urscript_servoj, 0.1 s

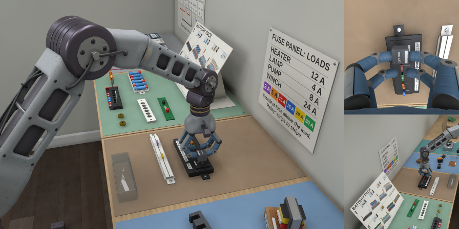R joints 36 39 85 -4 58 -150, 806 -378 51, -5 -3 -100, -44 90 -1, 24, tips 18 -22 132, 18 19 131, -18 15 130, -18 -15 130. Torso joints 342. Base. Camera 13 -491 681, 83 21 -52, 24 -97 -1
servoj([0.6234, 0.6782, 1.4765, -0.0654, 1.0086, -2.6160])
rq_move(206)
set_thumb([0.018, -0.022, 0.132])
set_index([0.018, 0.019, 0.131])
set_middle([-0.018, 0.015, 0.130])
set_ring([-0.018, -0.015, 0.130])
set_torso([0.342])
set_base([0.000, 0.000, 0.0000])

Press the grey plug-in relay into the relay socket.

servoj([0.6237, 0.6790, 1.4768, -0.0629, 1.0024, -2.6779])
rq_move(237)
set_thumb([0.018, -0.019, 0.131])
set_index([0.018, 0.016, 0.130])
set_ring([-0.018, -0.016, 0.130])
set_base([0.000, 0.000, -0.0002])
